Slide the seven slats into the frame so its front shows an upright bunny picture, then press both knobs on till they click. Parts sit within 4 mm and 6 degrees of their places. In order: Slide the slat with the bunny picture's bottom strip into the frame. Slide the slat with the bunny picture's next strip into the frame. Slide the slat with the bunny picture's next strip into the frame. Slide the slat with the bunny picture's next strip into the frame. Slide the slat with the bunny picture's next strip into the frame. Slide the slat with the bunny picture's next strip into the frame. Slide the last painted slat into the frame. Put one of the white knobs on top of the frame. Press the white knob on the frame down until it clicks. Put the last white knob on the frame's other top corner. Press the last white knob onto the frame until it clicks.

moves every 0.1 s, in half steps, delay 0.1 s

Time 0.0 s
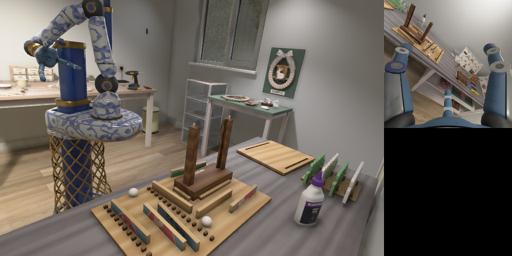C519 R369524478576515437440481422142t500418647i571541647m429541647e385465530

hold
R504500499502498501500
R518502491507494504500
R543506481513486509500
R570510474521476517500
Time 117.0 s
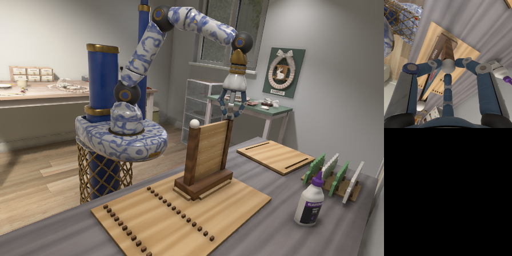C519 R544550454500600500572500430033t500476646i521512646m478512646e471471487

Rt500497500i502501500m499501500
Rm499501500
hold
R500498500
R500490500t500504500i496497500m505497500
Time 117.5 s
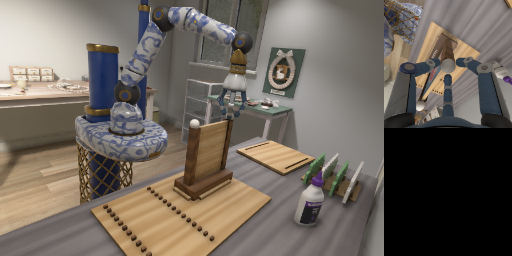C519 R544550454500600500572500430037t500473646i523513646m477513646e471471487

R498480500t500510500i491495500m510495500
R498476500t500510501i490494500m510494500
R500480500t500501500i497498499m503498499
R502486500t500509496i487493493m513493493
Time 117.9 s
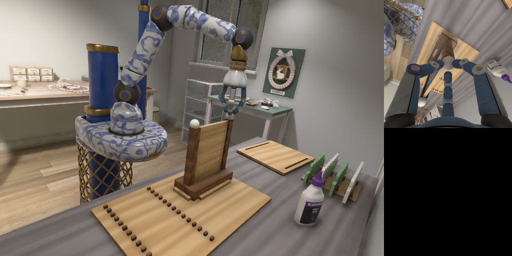C519 R544546454500600500572500430018t500482646i514508646m486508646e470471487

R500492500t500504500i497499500m503499500
Rt500508497i491495496m509495496
Rt500513493i484491490m515491490
R500504500t500498501i502501502m498501502
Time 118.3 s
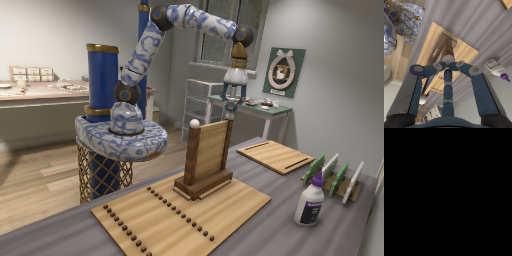C519 R544545454500600500572500430000t500491643i506503642m494503642e470471487

R500510500t500497502i502502502m498502502
R500514500t500495504i506504504m495504504
R500514500t500500501i499500500m501500500
R500514498t500499501i504502502m497502502
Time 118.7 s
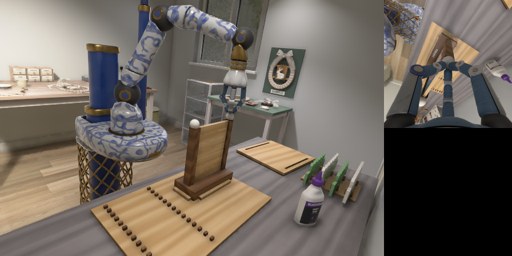C519 R544547454500600500572500430006t500487646i509505645m491505645e471471487

R500518500i503502502m496502502
R500522500i504503503
R498526500m495503503
R498528500i505504504m495503504
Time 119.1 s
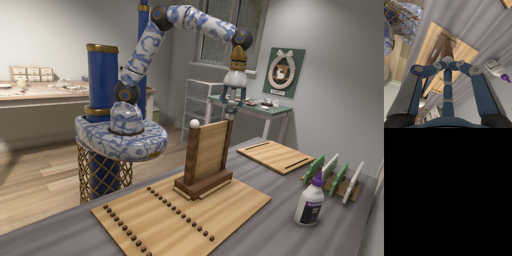C519 R544548454501600500572499430007t500487646i510505644m491505644e471471487

Ri505504505m494504505
R498524500t500502499i502502502m498501502
R498514500t500505498i497499500m502499500
R498508500t500503498i499500500m501500500
R500502500t500494500i505504501m494503501
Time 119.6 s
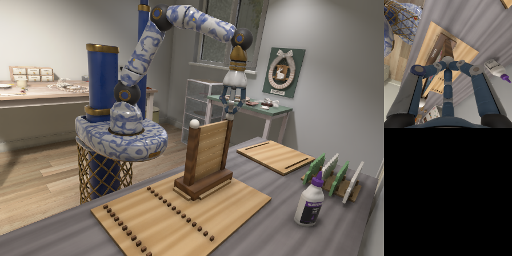C519 R544548454501600500572499430005t500489645i510505644m491505644e470471487

R498498500t500486501i511507502m487507502
Rt500484502i513508503m486508503
Rm490506502
R500502500i505503501
